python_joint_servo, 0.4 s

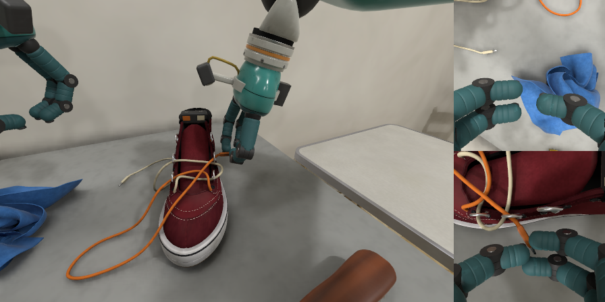R joints 77 51 -70 100 84 -70 70, 474 -86 885, 7 26 -96, 99 -12 4, 0, tips 0 -8 129, 12 8 132, -12 1 128. L joints 108 60 -100 102 101 -68 24, 479 172 962, 7 -1 -100, -81 59 -6, 12, tips 0 15 129, 12 -14 130, -12 -14 131. Torso joints 481. Base. Head -12 30. Camera 196 -19 1060, 85 -18 -50, -21 -98 0
right.servo_j([1.340, 0.885, -1.213, 1.744, 1.463, -1.221, 1.227])
right.gripper.move(0.000)
right.move_thumb(0.000, -0.008, 0.129)
right.move_index(0.012, 0.008, 0.132)
right.move_middle(-0.012, 0.001, 0.128)
left.servo_j([1.888, 1.047, -1.754, 1.785, 1.769, -1.178, 0.426])
left.gripper.move(0.012)
left.move_thumb(0.000, 0.015, 0.129)
left.move_index(0.012, -0.014, 0.130)
left.move_middle(-0.012, -0.014, 0.131)
torso.move(0.481)
base.move(0.000, 0.000, 0.000)
head.move(-0.209, 0.526)

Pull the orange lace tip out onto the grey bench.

right.servo_j([1.471, 0.763, -1.299, 1.658, 1.440, -1.427, 1.226])
right.move_thumb(0.000, -0.002, 0.125)
right.move_index(0.012, -0.002, 0.126)
right.move_middle(-0.012, -0.001, 0.127)
left.servo_j([1.885, 1.046, -1.754, 1.784, 1.769, -1.177, 0.426])
left.move_thumb(0.000, 0.015, 0.130)
